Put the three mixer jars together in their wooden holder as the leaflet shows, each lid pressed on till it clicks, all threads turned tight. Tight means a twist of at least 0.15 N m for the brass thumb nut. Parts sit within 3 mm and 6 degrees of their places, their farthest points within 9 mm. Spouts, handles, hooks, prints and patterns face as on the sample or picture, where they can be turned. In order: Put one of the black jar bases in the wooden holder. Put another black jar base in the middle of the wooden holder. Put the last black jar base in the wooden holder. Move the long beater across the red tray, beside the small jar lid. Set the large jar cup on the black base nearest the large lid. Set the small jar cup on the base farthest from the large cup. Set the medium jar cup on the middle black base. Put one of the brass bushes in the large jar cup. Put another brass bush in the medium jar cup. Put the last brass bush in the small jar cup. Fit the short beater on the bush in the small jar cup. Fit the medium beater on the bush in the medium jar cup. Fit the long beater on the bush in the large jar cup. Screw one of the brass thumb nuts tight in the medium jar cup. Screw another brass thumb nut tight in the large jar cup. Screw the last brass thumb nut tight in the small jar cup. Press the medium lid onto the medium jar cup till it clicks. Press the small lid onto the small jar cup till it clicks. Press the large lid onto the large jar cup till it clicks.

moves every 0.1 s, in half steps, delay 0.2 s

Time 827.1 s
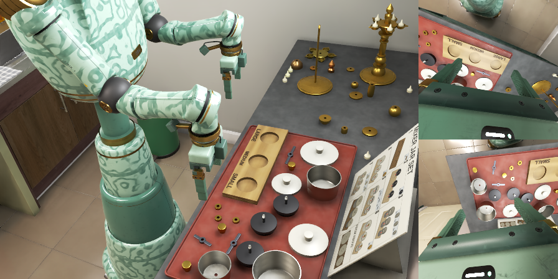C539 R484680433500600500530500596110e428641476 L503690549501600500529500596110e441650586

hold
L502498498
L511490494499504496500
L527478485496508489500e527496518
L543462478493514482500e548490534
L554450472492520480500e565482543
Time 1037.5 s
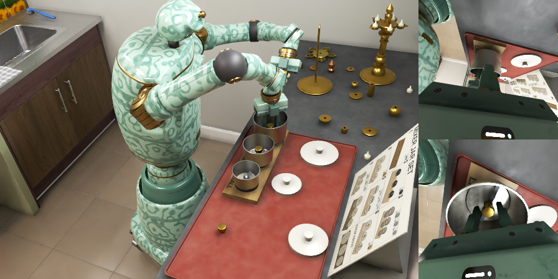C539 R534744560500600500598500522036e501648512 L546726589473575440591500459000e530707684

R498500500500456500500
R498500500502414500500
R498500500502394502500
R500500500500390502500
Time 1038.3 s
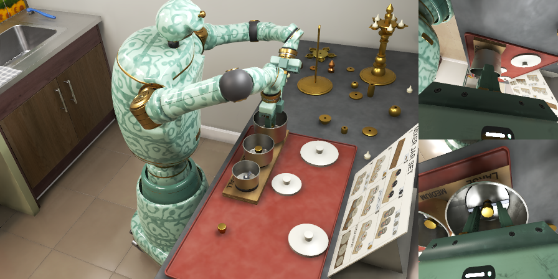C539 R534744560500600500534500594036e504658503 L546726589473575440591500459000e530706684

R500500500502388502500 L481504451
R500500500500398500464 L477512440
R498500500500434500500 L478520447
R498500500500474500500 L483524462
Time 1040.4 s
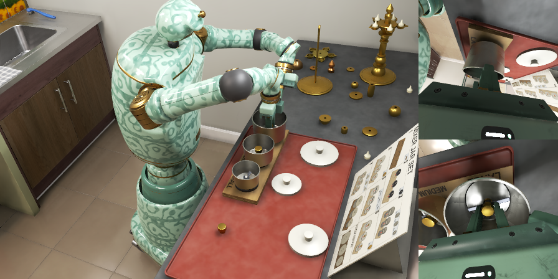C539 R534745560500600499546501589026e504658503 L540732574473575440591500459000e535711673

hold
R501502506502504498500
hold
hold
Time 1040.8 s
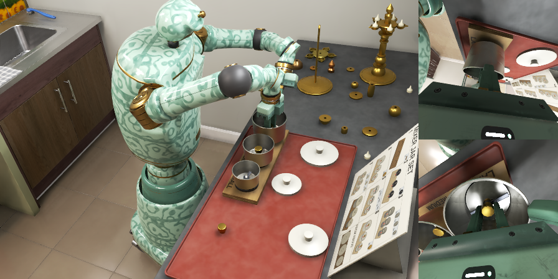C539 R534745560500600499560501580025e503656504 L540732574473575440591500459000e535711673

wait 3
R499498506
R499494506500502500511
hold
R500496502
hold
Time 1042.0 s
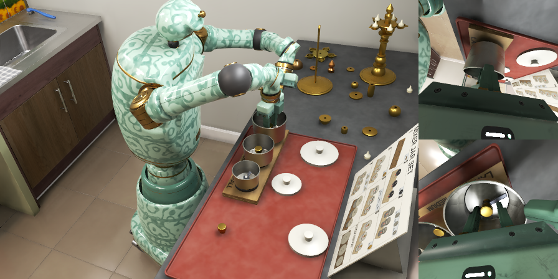C539 R534744561500600500559500580036e503655505 L540732574473575440591500459000e535711673

R500500498500388500500
R500500500500386500500
R498500500502394500500
R498500500500432500500
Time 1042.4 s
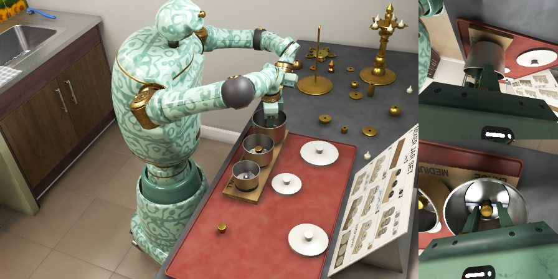C539 R534744561500600500494500600036e505663500 L540732574473575440591500459000e535711673

R500500498500474500500
hold
R498500500500500500464
hold
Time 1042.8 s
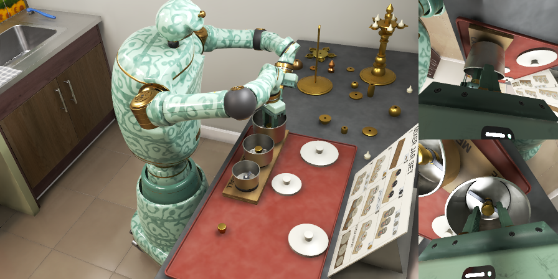C539 R534744561500600500446500584036e506669497 L540732574473575440591500459000e535711673

hold
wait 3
R498502500
R498506500500508500500
R498506500500546500500
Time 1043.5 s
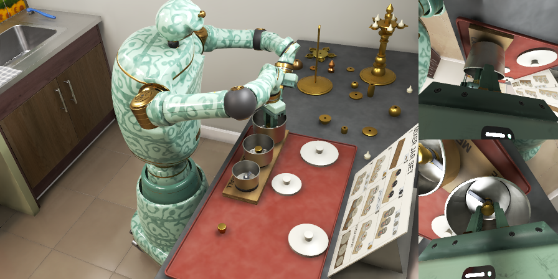C539 R534744561500600500446500584025e506669497 L540732574473575440591500459000e535711673

R498506500500588500500
R498506500500612500500
R498504502500614500500
R496502501500616500500
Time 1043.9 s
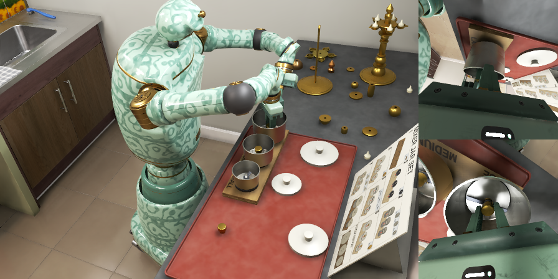C539 R534744560500600500483500599026e505666498 L540732574473575440591500459000e535711673

R497502504500610498500
R497500506502572498500
R499500506502530500500
hold
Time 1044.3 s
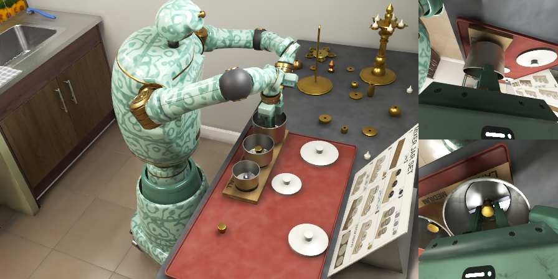C539 R534745560500600499556501583026e504658503 L540732574473575440591500459000e535711673

hold
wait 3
R501496506 L497496504
R501492506502502498511 L502486513
L510474531
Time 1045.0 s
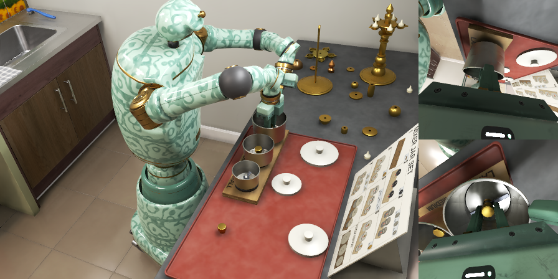C539 R534745560499600499560501580025e504656504 L540732574473576440591500459000e535711673

R498490502 L516468546
R498476502 L520476557
R500456500 L520488557
R500436500 L516496546
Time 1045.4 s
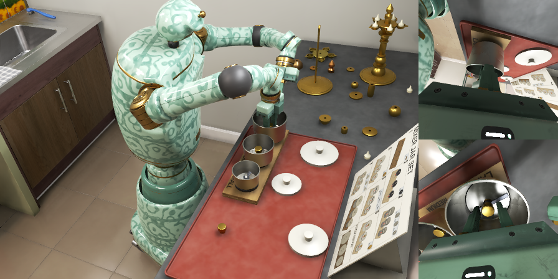C539 R534743561500600500561500579036e503655504 L542727581473575440591500459000e533707680

R496426497500498500505 L509500528
R489440482500490500500 L504500513
R481462462500480502500
R471478439500472502500
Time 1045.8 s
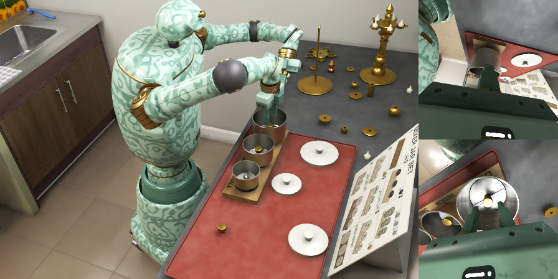C539 R534732560500600500561500580041e499650503 L545726589473575440591500459000e531706684

R462486423500466502500
R458494414500462500500
R458498414500462500500
R459502417500462502500
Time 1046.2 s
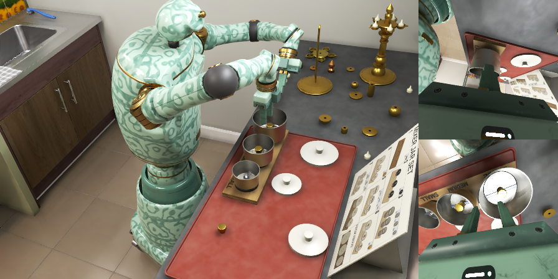C539 R529726549500600500545500589041e493648490 L546726589473575440591500459000e530706684

R459504417498462502500
R458508414498462502500
R456510414500462502500
R458512414500462502500
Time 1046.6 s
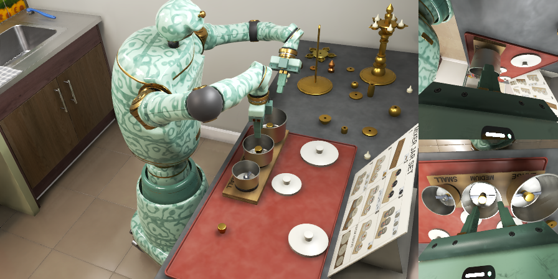C539 R520726532500600500519499598041e481653473 L546726589473575440591500459000e530706684

R459512417500462502500
R457516416500460502500
R457518416498462500500
R459520417498462500500
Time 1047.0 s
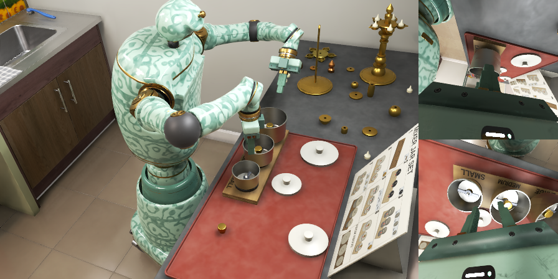C539 R512728514500600501491499600041e466662459 L546726589473575440591500459000e530706684

R459520417500462502500
R459522417500462502500
R459526417498462502500
R459528417498462500500
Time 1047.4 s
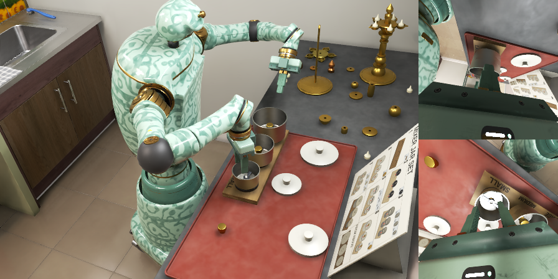C539 R504732496500600501464499593041e448673450 L546726589473575440591500459000e530706684

R461530419500462500500
R461534419500462502500
R460538421498462502500
R462540425498462500500
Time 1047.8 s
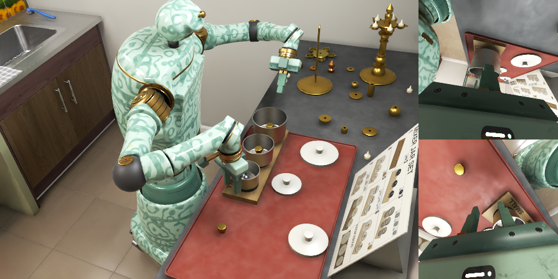C539 R495738477500600501438499578041e427687448 L545726589473575440591500459000e530706684

R465540430500464500500
R472534444500472500500
R481526460498480502500
R488516477498488500500e487512506
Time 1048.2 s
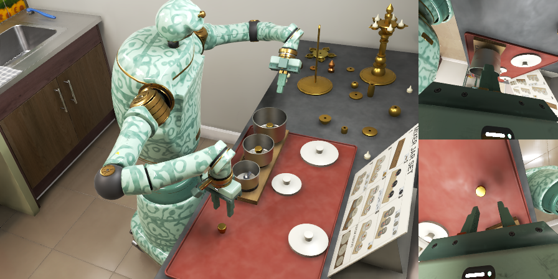C539 R488746464500600501421500561041e417692450 L545726589473575440591500459000e530706684

R494508489498494500500e493514505
Re498508502
hold
hold
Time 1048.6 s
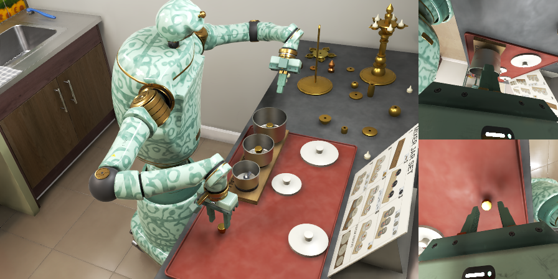C539 R485750458500600500415500553041e413695451 L546726589473575440591500459000e530706684

hold
R504508503 L491500486500496500500
R507520503 L479500470500490498500
R507536503 L469500451502482498500
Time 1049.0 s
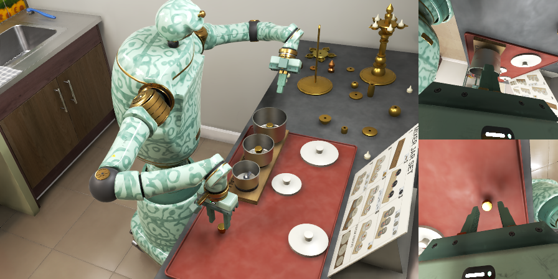C539 R486750458500600500415500553041e414695451 L545726588473575440591500460000e531706684

R504544501 L465498440502476498500
R500538500500498500500 L462498435502476498500
R498524500500498500460 L460498435500476498500
R500510502 L460498435500476500500
